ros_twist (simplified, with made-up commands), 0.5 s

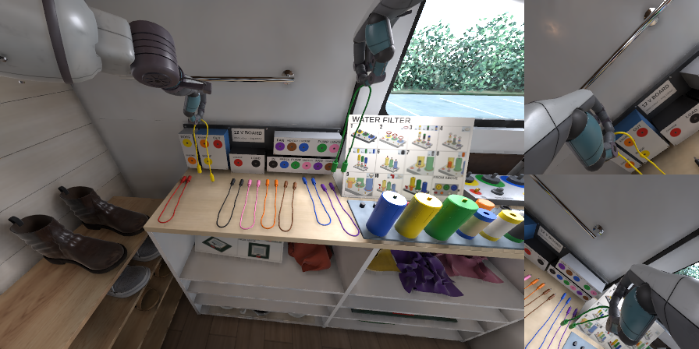R 706 -243 389, -2 -21 -98, 100 -9 0, 0, tips 24 51 134, 28 67 135, 9 56 78. L 843 213 267, 32 18 -93, -95 9 -31, 0, tips 24 -50 135, 28 -66 136, 9 -56 78. Base. Head 0 35. Camera 263 0 454, 81 0 -58, 0 -100 0

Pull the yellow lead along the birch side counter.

right_twist: {linear: {x: 0.000, y: 0.000, z: 0.000}, angular: {x: 0.00, y: 0.00, z: 0.00}}
right_gripper: {position: 0.000}
right_thumb: {thumb_x: 0.000, thumb_y: 0.000, thumb_z: 0.000}
right_index: {index_x: 0.000, index_y: 0.000, index_z: 0.000}
right_middle: {middle_x: 0.000, middle_y: 0.000, middle_z: 0.000}
left_twist: {linear: {x: 0.031, y: 0.010, z: 0.002}, angular: {x: 0.00, y: -0.07, z: 0.01}}
left_gripper: {position: 0.000}
left_thumb: {thumb_x: 0.000, thumb_y: 0.000, thumb_z: 0.000}
left_index: {index_x: 0.000, index_y: 0.000, index_z: 0.000}
left_middle: {middle_x: 0.000, middle_y: 0.000, middle_z: 0.000}
cmd_vel: {linear: {x: 0.000, y: 0.000}, angular: {z: 0.000}}
head: {pan: 0.00, tilt: 0.00}
